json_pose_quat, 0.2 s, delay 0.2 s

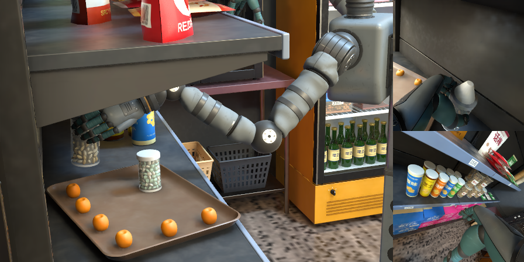R 380 45 300, 0 0 -100, 100 0 0, 96, tips 15 -12 123, 21 106 124, 4 106 125, -13 107 122, -28 104 102. L 532 591 138, 86 12 -49, 9 -99 -8, 59, tips 14 -11 124, 20 -85 125, 4 -85 125, -13 -80 121, -28 -82 109. Camera -394 1611 538, 50 -81 -30, -86 -51 -4
{"right": {"position": [0.380, 0.045, 0.300], "rotation": [0.001, -0.707, -0.707, 0.002], "gripper": 0.096, "thumb": [0.015, -0.012, 0.123], "index": [0.021, 0.106, 0.124], "middle": [0.004, 0.106, 0.125], "ring": [-0.013, 0.107, 0.122], "little": [-0.028, 0.104, 0.102]}, "left": {"position": [0.532, 0.591, 0.138], "rotation": [0.056, -0.864, -0.020, -0.500], "gripper": 0.059, "thumb": [0.014, -0.011, 0.124], "index": [0.020, -0.085, 0.125], "middle": [0.004, -0.085, 0.125], "ring": [-0.013, -0.080, 0.121], "little": [-0.028, -0.082, 0.109]}}

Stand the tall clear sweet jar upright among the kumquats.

{"right": {"rotation": [0.000, -0.707, -0.707, 0.001]}, "left": {"position": [0.440, 0.638, 0.135], "rotation": [0.067, -0.863, -0.041, -0.499], "gripper": 0.044, "thumb": [0.016, -0.031, 0.122], "index": [0.020, -0.076, 0.125], "middle": [0.004, -0.076, 0.123], "ring": [-0.012, -0.079, 0.121]}}
